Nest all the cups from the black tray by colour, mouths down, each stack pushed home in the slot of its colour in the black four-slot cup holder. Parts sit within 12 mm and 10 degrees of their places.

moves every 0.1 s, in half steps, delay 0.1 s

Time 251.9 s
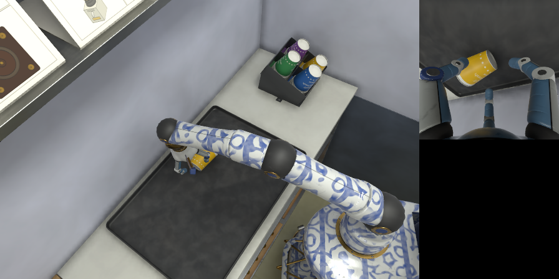C557 R465759399515597518402512516080t500451647i541524647m459524647e528684353

R507554508t500505500i496497500m504497500
R506540506t500505500i496498500m504498500
R506526506t500505500i496498500m504498500
Rt500501500i498499500m502499500
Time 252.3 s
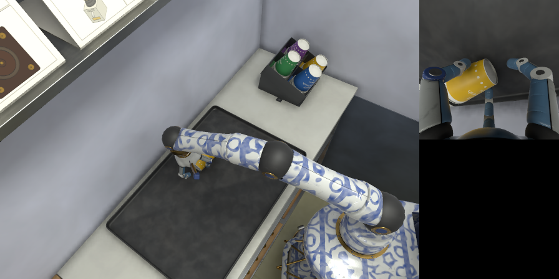C557 R466771400514597517402512515073t500455647i539522647m461522647e527686354

R500502500t500504499i494497499m506496499
Rt500507499i490495498m510494498
R500500500t500509498i490494497m511493497
R500496502t500511498i491495498m511492497
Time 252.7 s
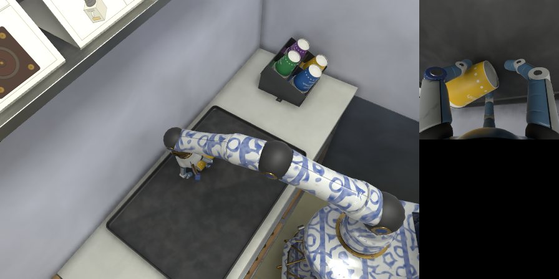C557 R466772401514597517402511515065t500458646i533519646m465522646e527687355

R504474504498500500500m509491498
R513448509494502500500t500507499i500500501m505491499
R536426525484510501500t500504500i504502502m502492500
R557412544472518502500t500503500i505503502m501493500
